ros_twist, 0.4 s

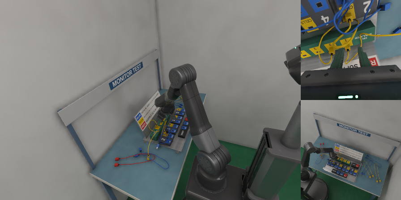R 488 -285 140, 38 3 -92, 16 98 9, 35. Base. Camera 67 501 920, 44 -73 -52, -89 -45 -13

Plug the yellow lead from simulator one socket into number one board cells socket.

twist: {linear: {x: -0.024, y: 0.077, z: 0.030}, angular: {x: 0.12, y: 0.42, z: -0.64}}
gripper: {position: 0.035}
cmd_vel: {linear: {x: 0.000, y: 0.000}, angular: {z: 0.000}}
